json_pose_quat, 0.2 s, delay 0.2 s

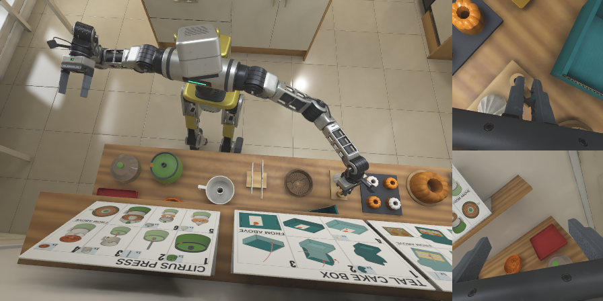R 308 -385 488, 94 2 -33, -9 -94 -32, 110. L 334 741 114, 32 25 -91, 63 -77 0, 11. Base. Camera 627 251 1222, -31 -8 -95, -24 97 0
{"right": {"position": [0.308, -0.385, 0.488], "rotation": [0.105, -0.805, 0.132, -0.569], "gripper": 0.110}, "left": {"position": [0.334, 0.741, 0.114], "rotation": [0.067, -0.921, -0.330, -0.195], "gripper": 0.011}, "base": [0.000, 0.000, 0.000]}

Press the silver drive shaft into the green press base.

{"left": {"position": [0.345, 0.654, 0.142], "rotation": [0.055, -0.942, -0.262, -0.201], "gripper": 0.000}}
